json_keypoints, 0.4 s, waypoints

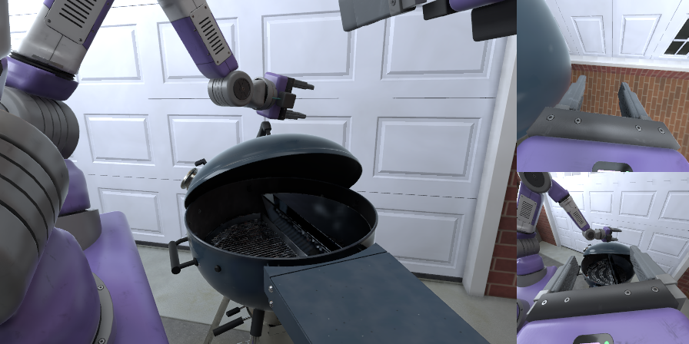R 380 -197 1099, 21 97 -9, 96 -19 20, 94. L 591 267 956, 95 25 -19, 23 -12 97, 60. Camera 115 -429 1050, 43 85 -31, 89 -46 -3
{"right": {"points": [354.9, -314.2, 1109.7, 324.9, -186.7, 1087.4, 434.6, -207.9, 1110.1]}, "left": {"points": [477.0, 236.3, 979.2, 599.9, 262.2, 994.6, 581.4, 271.6, 917.1]}}

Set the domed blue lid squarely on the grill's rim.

{"right": {"points": [355.0, -314.1, 1109.8, 325.0, -186.7, 1087.5, 434.6, -207.8, 1110.2]}, "left": {"points": [446.3, 393.7, 968.5, 571.0, 412.5, 978.0, 553.0, 399.5, 900.8]}}
